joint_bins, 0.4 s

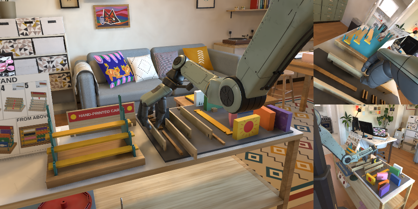R joints 56 25 74 42 -94 -81, 501 -368 52, 7 4 -100, 87 49 9, 14, tips 19 40 149, 30 72 150, 8 73 150, -13 48 80. Torso joints 674. Base. Camera 277 491 469, 21 -91 -35, -98 -22 -4

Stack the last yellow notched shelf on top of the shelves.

128 129 141 129 117 138 30 128 128 128 128 128 128 128 128 128 128 128 128 128 128 128 128
